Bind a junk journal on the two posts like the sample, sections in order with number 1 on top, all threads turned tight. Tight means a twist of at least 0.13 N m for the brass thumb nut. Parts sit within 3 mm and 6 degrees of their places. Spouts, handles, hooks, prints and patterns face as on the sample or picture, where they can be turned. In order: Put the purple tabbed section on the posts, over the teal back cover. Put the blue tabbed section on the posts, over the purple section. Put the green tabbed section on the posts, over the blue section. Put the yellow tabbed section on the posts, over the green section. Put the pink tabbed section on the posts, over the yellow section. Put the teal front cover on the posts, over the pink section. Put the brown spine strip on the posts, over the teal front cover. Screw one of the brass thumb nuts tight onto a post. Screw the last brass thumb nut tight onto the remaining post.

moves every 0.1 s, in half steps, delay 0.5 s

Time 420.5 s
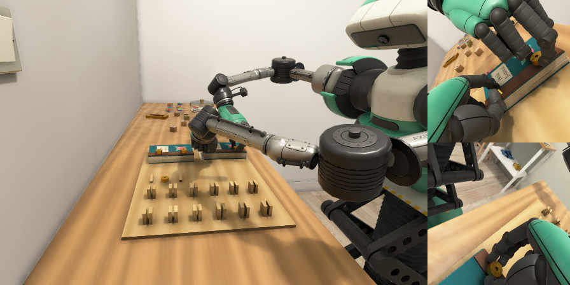C519 R521571449501600495553496416017t515529624i524560626m506563625r490540566l479539559e570512520 L497577435499596527505527404000t533422595i529390621m505460564r490463558l478462554e555538341

Rt501526489i498487495m500484492r500500497l500500498 Li500510504
Rr500500497l500500498
R496500499500502500500t501531485i497486494m500481490r500500497l500500498
R497500500500516500500t501531486m498482491l500501498 Li499509503
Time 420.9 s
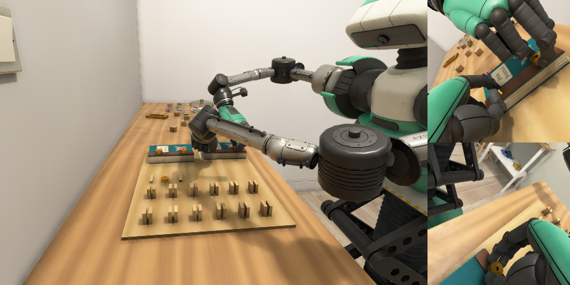C519 R522571449501600496553496415011t517534624i523558625m506561626r490540563l479540556e570512520 L497577435499596526505527404000t533422595i528390621m505460564r490463558l478462554e555538341

R497500500500530500500t499528488i497487495m497483492r499501498l500501498 Li499508502
R497500500500536500500t500532485i497486494m497481491e528500519
R497500500497534500500t503535482i497484493m499479489r500501499l500501499 Li500509502
R496498499497522500500t504537481m499477488r500501499
R496498499500510500500t506536481m501477487r500502499
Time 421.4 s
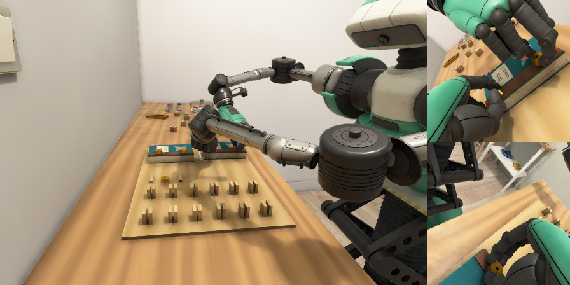C519 R521571449501600496553496415011t518533624i524557625m508561625r491540559l479540553e570512520 L497577435499596527505527404000t533422595i529390622m505460564r490463558l478462554e555538341

R497498498t506535482i495486494m503475487 Li500509503
hold
R498498499500502500500
R498500499500510500500
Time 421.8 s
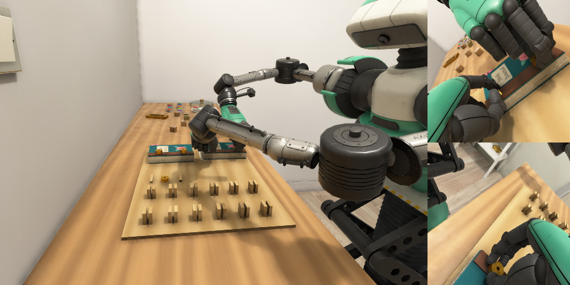C519 R522571449500600495535495406010t514534624i524556624m505562626r490541557l478541552e576513523 L497577435498596526505527404000t533422595i528390621m505460564r490463558l478462554e555538341

R498500499500518500500
R498500499500522500500i496485493m500475487 Li500508503
R497500498500522500500
R496500499500514500500
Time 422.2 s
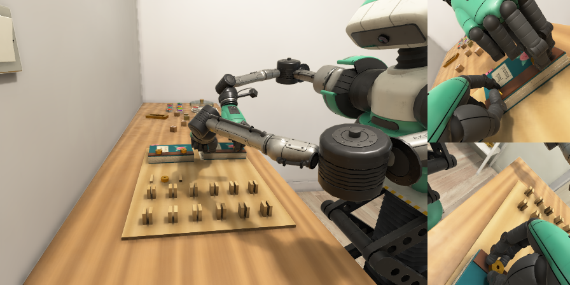C519 R521571449500600495528495404008t514536623i525555624m505562626r490542556l478542551e577513524 L497577435499596527505527404000t533422595i529391621m505460564r490463558l478462554e555538341

hold
Rt508535482m498473485
hold
R498500499500504500500
